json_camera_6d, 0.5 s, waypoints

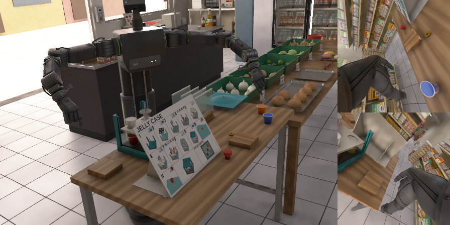R -402 46 1413, 8 92 37, 75 19 -63, 47, tips 13 -2 104, 13 80 105, 5 36 62, -8 34 55, -18 33 50. L 484 -116 1718, 50 84 21, 28 -38 88, 45, tips 12 0 104, 13 -78 105, 5 -36 62, -9 -34 55, -18 -33 50. Base. Camera 763, -8 -93 -37
{"right": {"position": [-0.402, 0.046, 1.413], "rotation": [0.652, -0.333, 0.681, 0.753, 0.187, -0.630], "gripper": 0.047, "thumb": [0.013, -0.002, 0.104], "index": [0.013, 0.080, 0.105], "middle": [0.005, 0.036, 0.062], "ring": [-0.008, 0.034, 0.055], "little": [-0.018, 0.033, 0.050]}, "left": {"position": [0.484, -0.116, 1.718], "rotation": [-0.820, 0.385, 0.423, 0.276, -0.381, 0.883], "gripper": 0.045, "thumb": [0.012, 0.000, 0.104], "index": [0.013, -0.078, 0.105], "middle": [0.005, -0.036, 0.062], "ring": [-0.009, -0.034, 0.055], "little": [-0.018, -0.033, 0.050]}, "base": [0.000, 0.000, 0.000]}

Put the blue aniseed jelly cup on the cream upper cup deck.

{"right": {"position": [-0.402, 0.046, 1.413], "rotation": [0.652, -0.333, 0.681, 0.754, 0.187, -0.630], "gripper": 0.047, "thumb": [0.012, -0.001, 0.104], "index": [0.013, 0.080, 0.105], "middle": [0.005, 0.036, 0.062], "ring": [-0.008, 0.034, 0.055], "little": [-0.017, 0.032, 0.050]}, "left": {"position": [0.534, -0.018, 1.771], "rotation": [-0.791, 0.431, 0.434, 0.277, -0.380, 0.882], "gripper": 0.045, "thumb": [0.012, 0.001, 0.104], "index": [0.013, -0.078, 0.105], "middle": [0.005, -0.037, 0.062], "ring": [-0.009, -0.034, 0.055], "little": [-0.018, -0.033, 0.049]}, "base": [0.000, 0.000, 0.000]}
